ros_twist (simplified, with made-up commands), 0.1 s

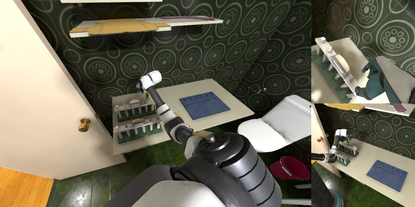R 587 -363 236, 0 0 -100, 100 -1 0, 28, tips 15 18 124, 15 77 125, 6 44 74, -10 40 66, -22 39 59. Base. Head -38 46. Camera 56 -54 764, 55 -43 -72, -62 -79 0

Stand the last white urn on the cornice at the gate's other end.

twist: {linear: {x: -0.109, y: -0.203, z: 0.036}, angular: {x: 0.00, y: 0.00, z: -0.14}}
gripper: {position: 0.027}
thumb: {thumb_x: 0.000, thumb_y: 0.000, thumb_z: 0.000}
index: {index_x: 0.000, index_y: 0.000, index_z: 0.000}
middle: {middle_x: 0.000, middle_y: 0.000, middle_z: 0.000}
ring: {ring_x: 0.000, ring_y: 0.000, ring_z: 0.000}
little: {little_x: 0.000, little_y: 0.000, little_z: 0.000}
cmd_vel: {linear: {x: 0.000, y: 0.000}, angular: {z: 0.00}}
head: {pan: 0.00, tilt: 0.00}
